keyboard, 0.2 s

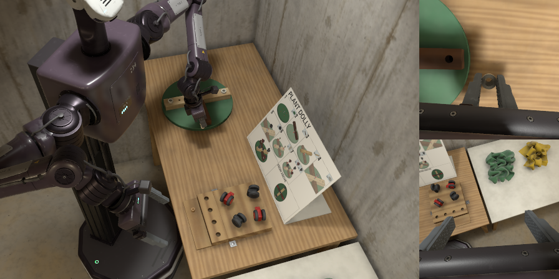R -86 949 485, 65 76 0, 4 -3 -100, 110. L 15 1276 1093, 27 96 4, 22 -2 -98, 22. Base. Camera 1393, 3 79 62, 100 -3 0

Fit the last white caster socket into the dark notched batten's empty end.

R> w1 L> a5 f8 w46 i1 q6 l1 x22
